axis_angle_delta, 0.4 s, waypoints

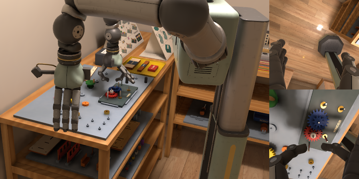R 374 -312 105, -2 0 -100, -100 -9 2, 29, tips 0 -24 129, 23 100 131, 0 22 130, -23 99 132. L 447 392 326, 0 0 -100, 0 -100 0, 126, tips 0 76 145, 23 -74 147, 0 -74 147, -23 -74 147. Base. Camera 292 1231 806, -2 -90 -43, -100 -1 6

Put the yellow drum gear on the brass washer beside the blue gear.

right position: 0.0 0.0 0.0; thumb: 0.0 0.0 0.0; index: 0.0 0.2 -0.2; middle: 0.0 0.1 0.0; ring: 0.0 0.4 -0.4
left position: 0.0 0.0 0.0; rotation: -0.34 0.94 0.03 0.1
base: 0.0 0.0 -0.2
